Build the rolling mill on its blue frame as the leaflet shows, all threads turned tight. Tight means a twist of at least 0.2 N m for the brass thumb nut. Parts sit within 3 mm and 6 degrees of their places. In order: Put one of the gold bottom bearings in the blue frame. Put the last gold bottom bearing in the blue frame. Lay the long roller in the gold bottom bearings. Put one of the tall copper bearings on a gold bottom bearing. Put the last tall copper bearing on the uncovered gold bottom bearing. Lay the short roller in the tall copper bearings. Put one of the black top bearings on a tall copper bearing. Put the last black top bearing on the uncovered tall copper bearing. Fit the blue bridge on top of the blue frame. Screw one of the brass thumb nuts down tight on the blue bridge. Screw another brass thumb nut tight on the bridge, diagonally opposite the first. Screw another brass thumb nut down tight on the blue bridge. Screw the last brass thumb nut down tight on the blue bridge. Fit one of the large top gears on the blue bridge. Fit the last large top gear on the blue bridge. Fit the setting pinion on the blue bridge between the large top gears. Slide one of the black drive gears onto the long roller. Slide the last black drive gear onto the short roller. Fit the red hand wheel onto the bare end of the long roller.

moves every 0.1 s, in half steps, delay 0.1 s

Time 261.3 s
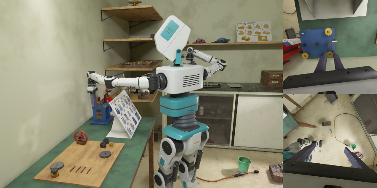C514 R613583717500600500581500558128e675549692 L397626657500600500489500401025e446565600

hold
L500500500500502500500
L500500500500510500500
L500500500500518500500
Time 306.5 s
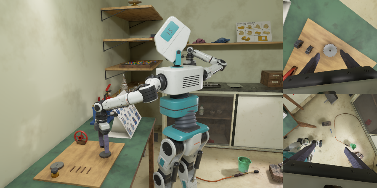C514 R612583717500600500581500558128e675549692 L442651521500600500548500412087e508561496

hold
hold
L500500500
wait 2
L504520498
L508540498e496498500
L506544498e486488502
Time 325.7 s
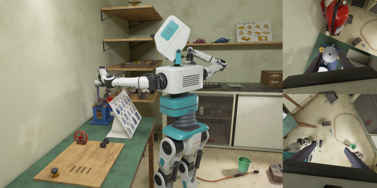C514 R612583717500600500581500558128e675549692 L413617681493598520594500533065e446564599

L500512500
L500510500
L500510500
hold
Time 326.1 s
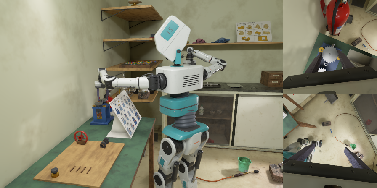C514 R612583717500600500581500558128e675549692 L413620682493598520594500533065e446565599

hold
hold
L500498500
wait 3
L500500500500500500513
hold
hold
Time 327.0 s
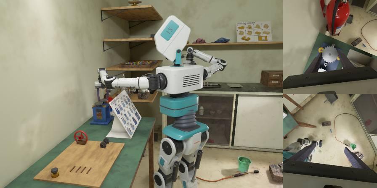C514 R612583717500600500581500558128e675549692 L413620682493598520594500533065e446565599

hold
hold
hold
L500494500
L500476500
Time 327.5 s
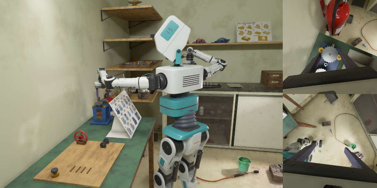C514 R612583717500600500581500558128e675549692 L413619682493598520594500533078e446565600

L500454498
L500434492
L498438474500494500500
L492468442502484500500
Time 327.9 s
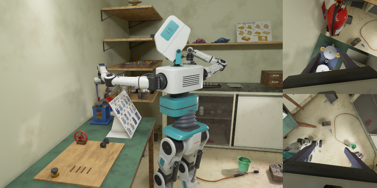C514 R613583717500600500581500558128e675549692 L413607679492598520594500535078e445560598

L489498412502478500496
L487514390502474500500
L487518382502470500494
L487518380502470500500
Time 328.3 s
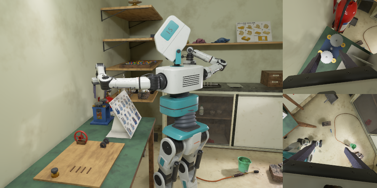C514 R612583717500600500581500558128e675549692 L410608660488597520587500550078e441562581

L487518378500470500500
L487518378500470500500
L487518380502470502496
L487518380502470502500
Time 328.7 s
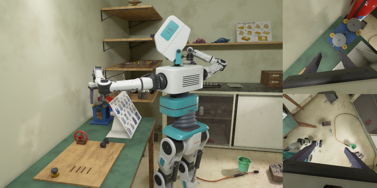C514 R612583717500600500581500558128e675549692 L407612630481596519570500571068e445564548

L487518378500470500500
L487518378500470500500
L487518380500472502496
L489518380500472502500
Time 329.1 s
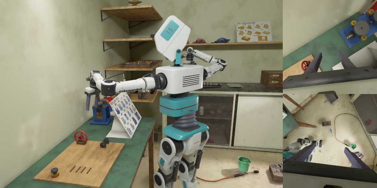C514 R612583717500600500581500558128e675549692 L404616603476596515553500585064e456560527

L487518378500470502500e561482428
L487518378500470502500e563486437
L487516378500470502496
L487518378500470502500
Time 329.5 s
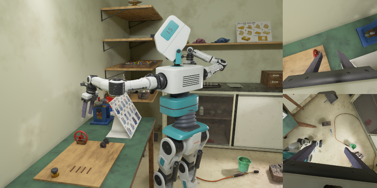C514 R612583717500600500581500558128e675549692 L401620575472595509532500595060e470556513

L487518378500470502500
L489516378500470502500e556492464
L489516378500470502496e548496472
L487518378500472504500e542494478
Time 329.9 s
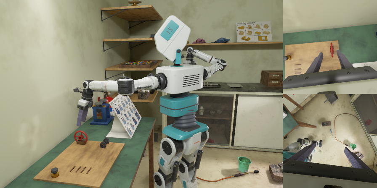C514 R612583717500600500581500558128e675549692 L399624548469595503509499600056e482553505

L487518378498472504500e536498482
L487516378498470504500e530500486
L489516378498470502496e522502490
L489516376498470502500e518504492
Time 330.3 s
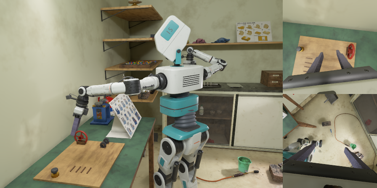C514 R612583717500600500581500558128e675549692 L396628521467594496487500599052e489553501

L489518378498470504500e514506494
L489518378498470504500e504506498
L489516380498470504497e496514500
L489516384498472504500
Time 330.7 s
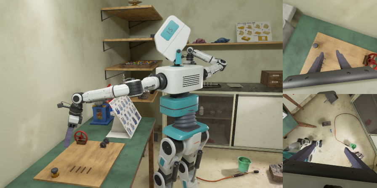C514 R612583717500600500581500558128e675549692 L394631497467594489467500594049e490554501

L489522398498476502500
L487534426498482502500
L484542456496490502500
L484542480
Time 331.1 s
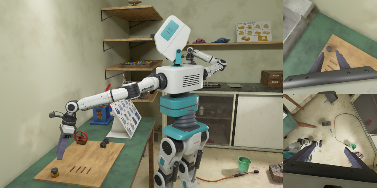C514 R612583717500600500581500558128e675549692 L392638477468593483452500588049e486559502

L488536492
L492524496500500500500
L496512498
hold
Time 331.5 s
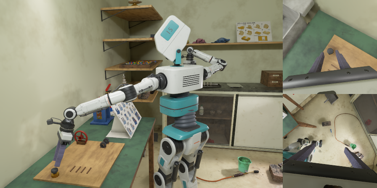C514 R612583717500600500581500558128e675549692 L389645475468593482452500587049e482562504

L500500500
hold
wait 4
L492520498
L484538494
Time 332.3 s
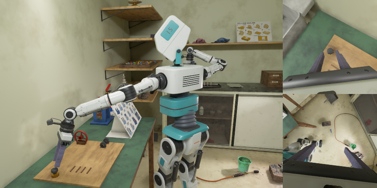C514 R613583717500600500581500558128e675549692 L389647475468593482451500587049e480563505

L480542494
L486534494
L492518496
L498506498
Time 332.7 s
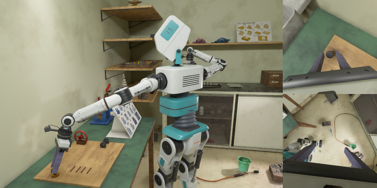C514 R612583717500600500581500558128e675549692 L386654474468593482452500588049e475568509

hold
L500500500500500500460
L500500500500500500460
L502500500500498500460
L500500500500500500460
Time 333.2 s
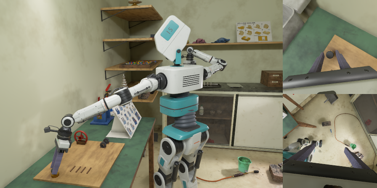C514 R612583717500600500581500558128e675549692 L386654474468593482452500587044e475568509

L500500500500500500490
L500500500500500500490
L500500500500500500490
hold
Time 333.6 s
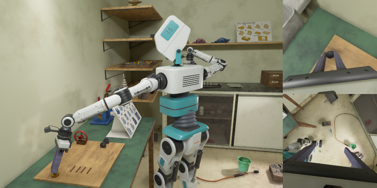C514 R612583717500600500581500558128e675549692 L386654474468593482451500587032e475568509

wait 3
L500478500e508496494
L500454502e516484490
L502438508500502500500e520476486
L504434522500504500500
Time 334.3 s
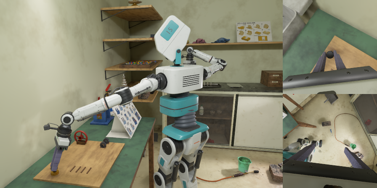C514 R612583717500600500581500558128e675549692 L386647474468593482451500587032e478564507

L508446554500512500500
L509464586500520500500
L511474608500524500500
L513476618502526500500e526484488
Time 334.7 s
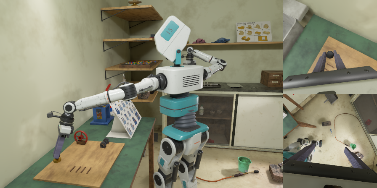C514 R612583717500600500581500558128e675549692 L387637488466593485461501592032e484557503

L515476622502526500500e518488492
L515474622502526500500e506486498
L515474622502526498500e502492500
L515474624502526498500e492496504
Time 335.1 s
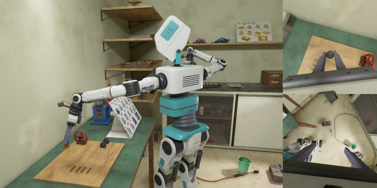C514 R612583717500600500581500558128e675549692 L391631515463593492480501598032e487555502

L513474624502528500500e484496508
L515474622500528500500e480498510
L515474622500526500500e472504514
L515474622502526500500
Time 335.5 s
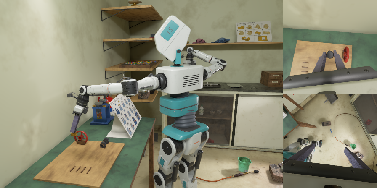C514 R612583717500600500581500558128e675549692 L394625542462593500501501600032e482554505

L513474622502526500500
L515474622500526498500
L515474622500528500500
L515474622502528500500
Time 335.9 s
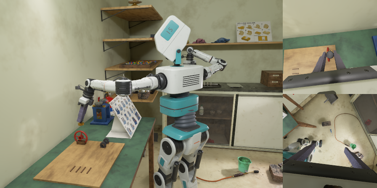C514 R612583717500600500581500558128e675549692 L397619569463593507521501598032e472555511

L517472622502526500500
L515472620500526500500
L515474620500526500500
L515474622500526500500
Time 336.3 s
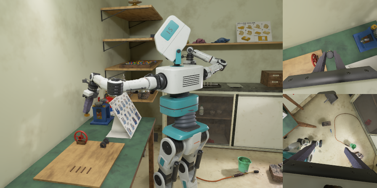C514 R612583717500600500581500558128e675549692 L401613596466593514541501591032e459559523

L517472622502526500500
L517472622502526500500
L515472620500528500500
L515474620500526502500e459504594
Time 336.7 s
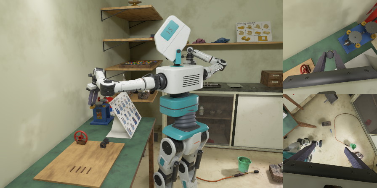C514 R612583717500600500581500558128e675549692 L404607623470593521558500581032e447563543

L517474622502526502500e467496598
L517472620502526500500
L517472618502526500500
L517476614502526502500
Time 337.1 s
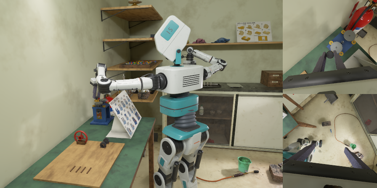C514 R612583717500600500581500558128e675549692 L407602647474593526572500570032e442562560

L513494592502520502500
L509516566500514502500
L504532532500508500500
L500538510502502500500
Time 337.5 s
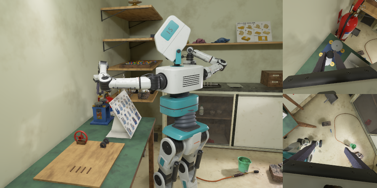C514 R612583717500600500581500558128e675549692 L411602669478593530582501557032e441563579

L500530498
L500516498
hold
L500500500
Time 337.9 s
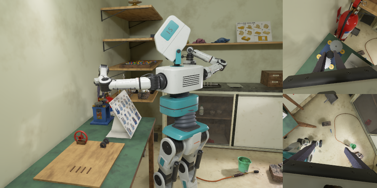C514 R612583717500600500581500558128e675549692 L410608669478593531582500557032e441565577

hold
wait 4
L498506502
L496512502500500498500
L498516502
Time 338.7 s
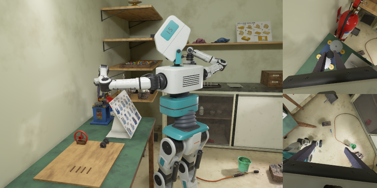C514 R612583717500600500581500558128e675549692 L410609669478593531582500557032e441565578

L500514500
L502512500
L500512500
L500514500
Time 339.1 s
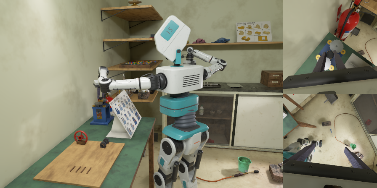C514 R612583717500600500581500558128e675549692 L410611669479593531582500557032e441566577

L500514498
hold
L500506498
hold
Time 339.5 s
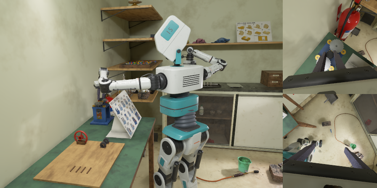C514 R612583717500600500581500558128e675549692 L410613669479593531582500557032e441567577

hold
L500500500500500500500
hold
hold
hold
L500500500500500500512
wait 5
